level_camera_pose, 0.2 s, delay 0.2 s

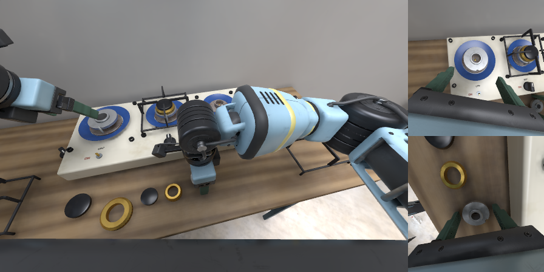R -9 403 170, 1 100 -1, -22 1 98, 73. L -318 249 267, 4 87 50, 100 1 -9, 96. Base. Head 0 52. Camera 421, 0 79 62, 100 0 0
R498601293501600499478501598073 L421562317504587550600501491096 B500500500 E500500

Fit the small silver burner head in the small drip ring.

R498601293501600499478501598044 E501500
